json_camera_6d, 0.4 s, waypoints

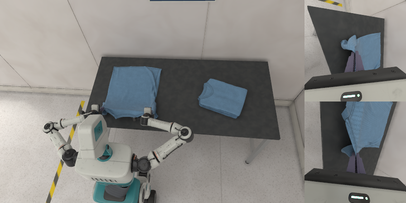R -12 82 1819, 14 -18 97, 2 -98 -18, 3. L -401 61 1874, 14 -18 97, 3 -98 -19, 4. Base. Camera 2553, -9 -51 -86
{"right": {"position": [-0.012, 0.082, 1.819], "rotation": [-0.989, -0.047, 0.137, 0.021, -0.983, -0.184], "gripper": 0.003}, "left": {"position": [-0.401, 0.061, 1.874], "rotation": [-0.989, -0.053, 0.137, 0.026, -0.982, -0.189], "gripper": 0.004}, "base": [0.000, 0.000, 0.000]}

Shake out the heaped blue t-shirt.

{"right": {"position": [-0.014, 0.147, 1.831], "rotation": [-0.989, -0.047, 0.139, 0.033, -0.994, -0.104], "gripper": 0.006}, "left": {"position": [-0.403, 0.124, 1.885], "rotation": [-0.989, -0.053, 0.140, 0.038, -0.994, -0.106], "gripper": 0.005}, "base": [0.000, 0.000, 0.000]}
